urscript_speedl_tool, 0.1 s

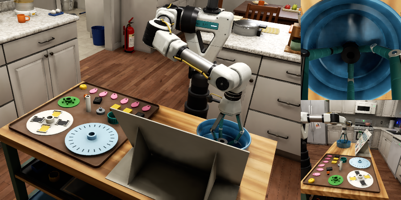R 320 693 895, 0 100 0, 87 0 50, 38, tips 0 -26 198, 22 12 199, -22 12 199. Base. Camera 728, 3 50 87, 100 -5 0

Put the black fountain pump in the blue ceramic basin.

speedl(in_tool([0.003, 0.000, 0.013, 0.00, 0.00, 0.00]), a=5)
rq_move(221)
set_thumb([0.000, 0.000, 0.000])
set_index([0.000, 0.000, 0.000])
set_middle([0.000, 0.000, 0.000])
set_base([0.000, 0.000, 0.00])
